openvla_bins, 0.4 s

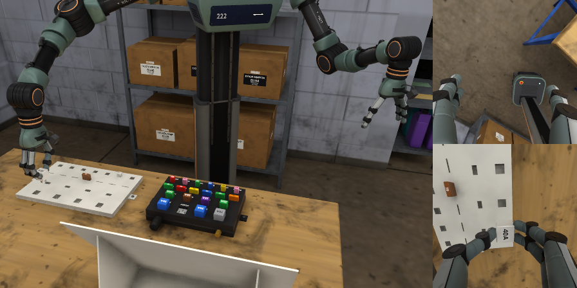R -530 80 1048, -4 90 43, -26 41 -88, 23, tips 0 -20 145, 12 21 146, -12 20 147. L 545 -76 1129, -1 87 49, -94 15 -30, 126, tips 0 75 145, 12 -74 147, -12 -74 147. Base. Camera 678, 1 -87 -48

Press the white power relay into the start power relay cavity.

205 134 112 127 128 127 17 128 128 128 128 128 128 128 128 128 128 128 128 128 128 128 255 128 128 128 128 128 128 128 128 128 128 128 128
